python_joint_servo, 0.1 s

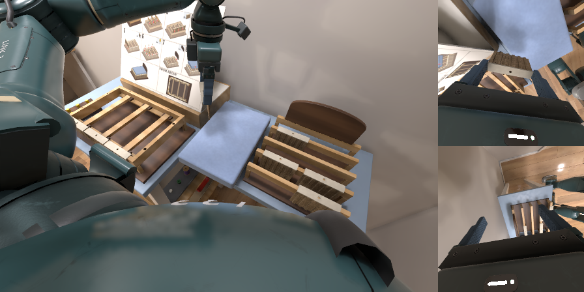R joints 134 25 -130 58 131 -97 -69, 548 -258 350, 0 0 -100, -100 0 0, 110. L joints 104 57 -92 106 101 -103 -1, 423 282 200, -8 7 -99, -77 -64 2, 93. Torso joints 364. Base. Head 31 52. Camera 94 39 465, 53 32 -78, 52 -85 0
right.servo_j([2.333, 0.444, -2.277, 1.011, 2.291, -1.696, -1.210])
right.gripper.move(0.110)
left.servo_j([1.823, 1.000, -1.610, 1.843, 1.765, -1.801, -0.024])
left.gripper.move(0.093)
torso.move(0.364)
base.move(0.000, 0.000, 0.000)
head.move(0.548, 0.900)

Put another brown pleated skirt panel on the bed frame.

left.servo_j([1.822, 1.094, -1.610, 1.806, 1.755, -1.818, 0.151])
left.gripper.move(0.083)
